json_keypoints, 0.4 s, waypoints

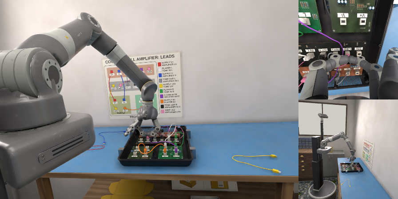R 622 48 57, -3 8 -100, -32 94 9, 0, tips 0 -10 159, 30 120 161, 0 8 161, -30 125 157. Base. Camera -128 -424 437, 85 50 -19, 49 -87 -8
{"arm": {"points": [625.8, 38.3, 176.1, 625.1, 38.5, 55.7, 618.8, 57.3, 57.4], "thumb": [0.0, -10.2, 158.8], "index": [30.3, 119.9, 161.2], "middle": [0.0, 7.6, 161.0], "ring": [-30.3, 124.6, 157.0]}, "base": [0.0, 0.0, 0.000]}

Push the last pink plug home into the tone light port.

{"arm": {"points": [625.4, 39.0, 167.0, 624.4, 39.1, 46.6, 618.1, 58.0, 48.3], "thumb": [0.0, 1.9, 150.2], "index": [30.3, 119.3, 161.8], "middle": [0.0, -12.7, 146.9], "ring": [-30.3, 118.5, 162.1]}}
